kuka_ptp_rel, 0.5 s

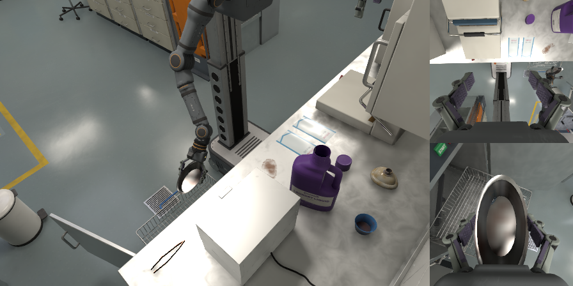R joints -19 34 61 -17 -40 94, 255 -635 774, 14 -66 -74, -94 -32 11, 93. L joints 110 -22 4 8 -112 24, 608 -19 1403, 0 0 -100, 0 -100 0, 106. Torso joints 896. Camera 1003 -1028 1926, -53 40 -75, 70 71 -11

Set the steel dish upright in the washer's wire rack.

R: PTP_REL {A1 3.50, A2 -2.19, A3 -9.86, A4 -7.66, A5 7.24, A6 9.24}
R: GRIP(83.6)
L: PTP_REL {A1 0.14, A2 -0.01, A3 -0.24, A4 0.05, A5 0.11, A6 -0.01}
